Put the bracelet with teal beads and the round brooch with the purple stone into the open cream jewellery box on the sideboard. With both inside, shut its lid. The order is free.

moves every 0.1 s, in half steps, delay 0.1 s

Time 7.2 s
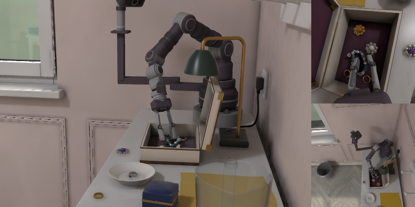C514 R512593524521587456407504464021e525517565

hold
hold
hold
R496474502499504501500
R489446503499512501504
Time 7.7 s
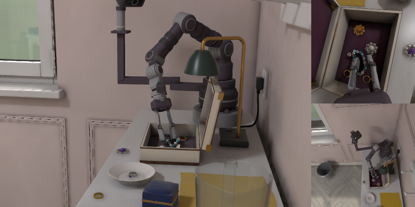C514 R512592524521587456407504464021e525516565

R462422499494534503500
R433416492489556503533
R403436480485576505500
R386468469482586505530
R383510460482586505500
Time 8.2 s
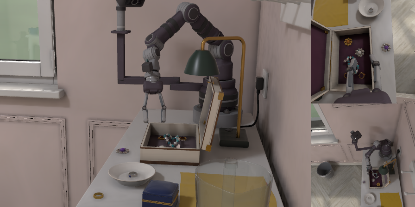C514 R498579522499584446400500502045e527509570

R393544459483578503500
R421562466489556503500
R451562476493536502500
R477544486
hold
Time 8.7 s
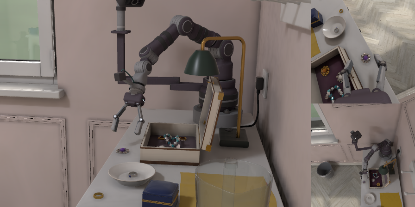C514 R483588516477580444408500539059e522521565

R497510497
hold
R500502500
hold
R499512499
R498528496e489524503
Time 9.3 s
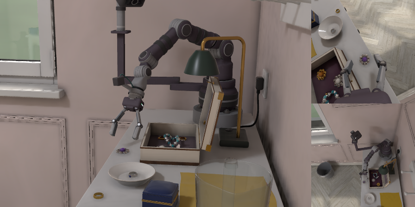C514 R482589515476579444408500540059e522522565

R497542494e484534502
R496542493
R497534494
R498522496
hold
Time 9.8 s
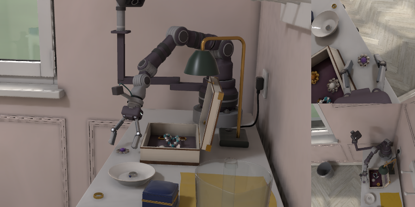C514 R482597514476579444408500540059e519528565

hold
hold
R500500500500500500469
hold
hold
hold
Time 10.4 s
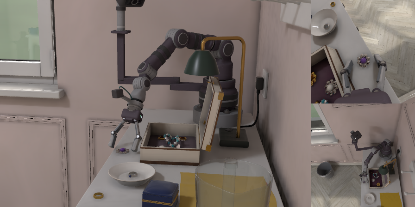C514 R482598514476579444408500540055e519529565

hold
hold
hold
hold
hold
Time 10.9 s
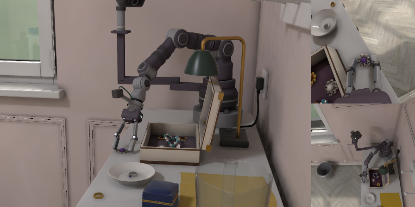C514 R482598514476579444408500540037e519529565

hold
R503476500501500499500
R510448498501498499500
R531422494501494496500
R558412489501488493500
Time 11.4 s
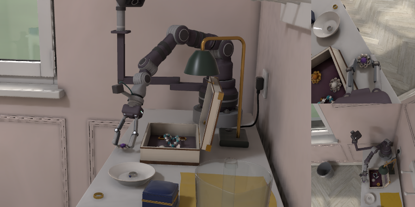C514 R483591514477580444408501539037e521523565

R587424478503484489500
R608448468503480486500
R608490454501478482500
R598526444500476483500
R568554449497480486500
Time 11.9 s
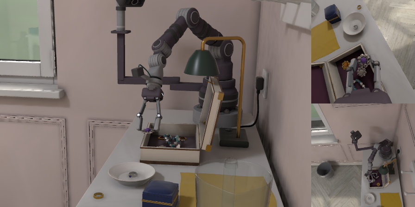C514 R503583506492582443404510526037e527514564

R540566461497486492500
R518562476
R507552484
R501534493499500499500
R500518494499500499510
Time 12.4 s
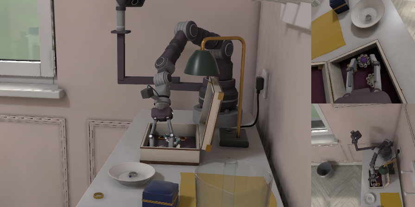C514 R508594501499581442403514520037e525524559

R500508497499500499509
hold
hold
hold
hold
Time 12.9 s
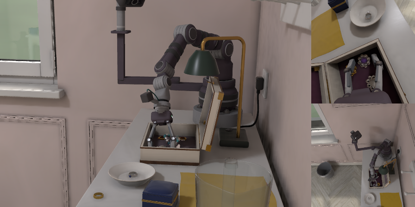C514 R508595500500581441403514520046e525525559

R500476506501500501500
R503450514
R512424531504496498500
R522412549506494497500
R533410570508490497500
R539416587511488497500
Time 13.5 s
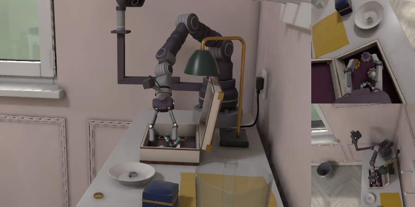C514 R510583506501582443403514519046e528511565

R536422598514488497500
R532424603516490498500
R533422601517490502500
R539418595518492504500
R551414585517492505500
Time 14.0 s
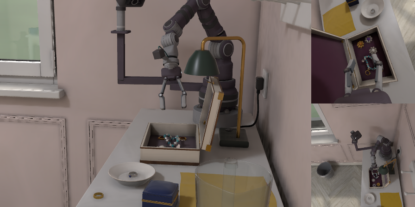C514 R517566526505587451402513513046e541496579

R561412575516492510500
R575414563513490512500
R589422552510488518500
R603442537501484525500
R605464526492478534500
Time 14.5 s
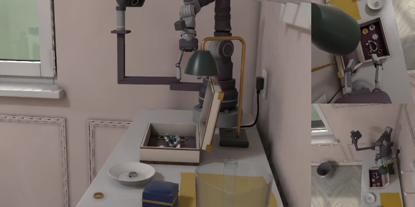C514 R531549539499591460400502507046e563492594

R587494511485478536500
R559514501482480533500
R531520496486486523500
hold
hold
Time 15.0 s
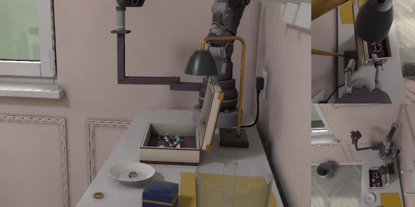C514 R545548541485586450402480496046e576497604

hold
hold
R498514490500500497500
R493528482
R480530481499502499500
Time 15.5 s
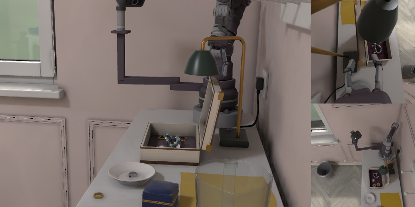C514 R545550540486585450402480495046e575496603

R467524485499504501500
R455516493499506501500
R445510497497508500503
R431514500497512494500
R419520500496512490505
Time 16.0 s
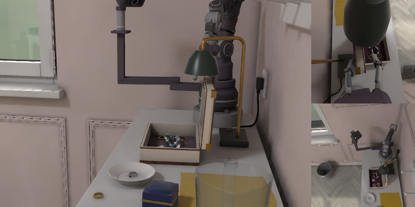C514 R536554538484585449402481499047e568493596

R411532501495514482500
R407542502497512475503
R408552501494512463500
R414562501492512454503
R422568500492510445500e359552451
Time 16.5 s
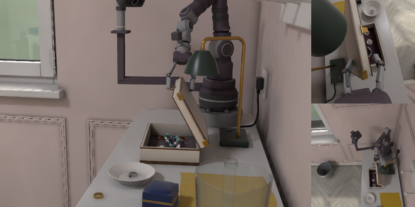C514 R518563538498585447400502508057e547493586

R435572501492508439500e362576456
R451566503493506441500e378588466
R465558502495504445503e396592478
R476546502495502453500e418588491
R483538500496500460500e436582500
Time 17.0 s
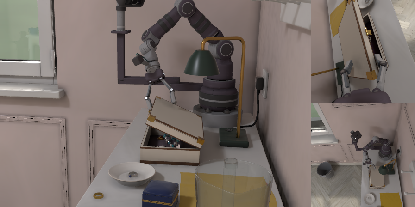C514 R507575538528576442410542511060e522509579

R489532500496500469500e453570505
R492528500498500479500
R492526500498502487500
R490522502
R486518500
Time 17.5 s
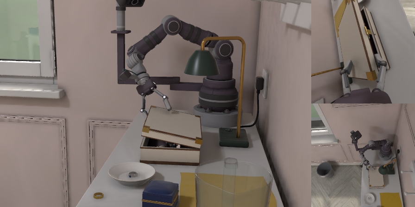C514 R505581538539570441418556511060e515521581

R483514500
R480514500
R482512502
R487508502
R493504502
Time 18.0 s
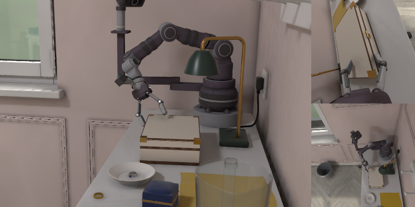C514 R501584538539570440418556511060e513526582

hold
hold
hold
R494478500502502510506
R492452500505504521532
R487424499508508535500
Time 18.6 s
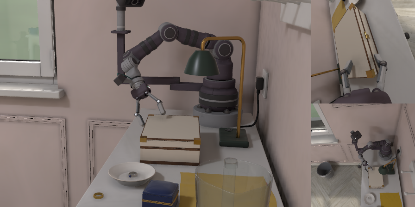C514 R501582538536572441415552512062e514522581

R484408499509512542500e573392476
R484412499508512541500
R487428499508512532500
R493454499
R496478499503504508500
